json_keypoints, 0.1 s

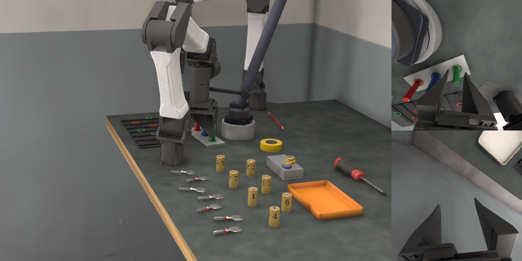R 301 -236 976, 10 3 -99, 3 100 3, 75. L 33 107 887, 1 1 -100, -29 96 1, 34. Camera -741 1737 1481, 43 -85 -31, -89 -46 2
{"right": {"points": [288.3, -239.9, 1094.9, 299.4, -283.6, 973.9, 302.3, -188.7, 977.2]}, "left": {"points": [31.8, 105.9, 1006.6, 24.5, 132.9, 886.8, 40.6, 80.9, 886.4]}}

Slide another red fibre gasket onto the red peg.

{"left": {"points": [31.8, 105.3, 1033.3, 24.6, 131.2, 913.2, 40.7, 79.2, 913.3]}}
